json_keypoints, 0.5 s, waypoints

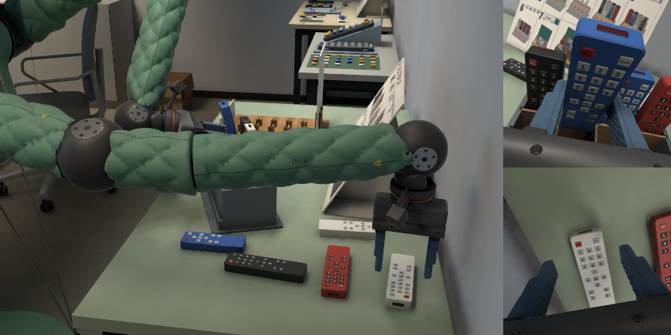R 1080 -415 76, -1 0 -100, -99 15 1, 68. L 737 -61 163, 91 33 -23, 34 -94 -1, 42. Base. Camera 937 -1291 617, -11 91 -39, 99 12 0
{"right": {"points": [1080.5, -415.5, 195.9, 1123.4, -421.9, 75.7, 1036.2, -409.0, 76.2]}, "left": {"points": [627.5, -100.8, 191.5, 747.7, -90.7, 163.0, 726.8, -32.0, 163.6]}, "base": [0.0, 0.0, 0.000]}

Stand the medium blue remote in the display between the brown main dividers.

{"right": {"points": [1081.2, -416.0, 195.7, 1124.1, -422.4, 75.4, 1036.9, -409.5, 75.9]}, "left": {"points": [631.7, -98.7, 173.0, 753.1, -95.4, 140.0, 727.8, -23.9, 141.4]}, "base": [0.0, -0.1, 0.000]}
